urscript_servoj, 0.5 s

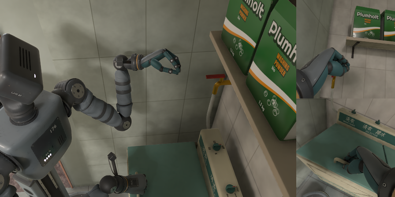R joints 30 11 -69 99 -158 59 -134, 336 143 840, -19 28 -94, 83 55 -1, 0, tips 15 43 124, 21 56 125, 4 51 124, -13 51 121, -28 52 110. L joints 31 18 63 139 48 -87 18, 379 410 1269, 94 -16 -31, -34 -62 -71, 0, tips 15 -41 124, 21 -51 126, 4 -49 125, -12 -51 122, -27 -53 109. Torso joints 785. Camera 585 -285 1881, -29 62 -73, 91 42 0
servoj([0.5177, 0.1979, -1.1980, 1.7366, -2.7563, 1.0353, -2.3336]) # right
rq_move(255) # right
set_thumb([0.015, 0.043, 0.124]) # right
set_index([0.021, 0.056, 0.125]) # right
set_middle([0.004, 0.051, 0.124]) # right
set_ring([-0.013, 0.051, 0.121]) # right
set_little([-0.028, 0.052, 0.110]) # right
servoj([0.5473, 0.3132, 1.0928, 2.4175, 0.8464, -1.5138, 0.3153]) # left
rq_move(255) # left
set_thumb([0.015, -0.041, 0.124]) # left
set_index([0.021, -0.051, 0.126]) # left
set_middle([0.004, -0.049, 0.125]) # left
set_ring([-0.012, -0.051, 0.122]) # left
set_little([-0.027, -0.053, 0.109]) # left
set_torso([0.785])

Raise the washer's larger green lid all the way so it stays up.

servoj([0.5987, 0.2089, -1.2291, 1.7923, -2.7224, 1.0817, -2.2693]) # right
set_thumb([0.018, 0.070, 0.110]) # right
set_index([0.020, 0.039, 0.119]) # right
set_middle([0.004, 0.048, 0.121]) # right
set_ring([-0.013, 0.050, 0.121]) # right
set_little([-0.027, 0.050, 0.109]) # right
servoj([0.5449, 0.3098, 1.0955, 2.4178, 0.8483, -1.5121, 0.3117]) # left
set_thumb([0.015, -0.044, 0.123]) # left
set_index([0.021, -0.048, 0.125]) # left
set_ring([-0.012, -0.050, 0.122]) # left
set_little([-0.028, -0.053, 0.109]) # left
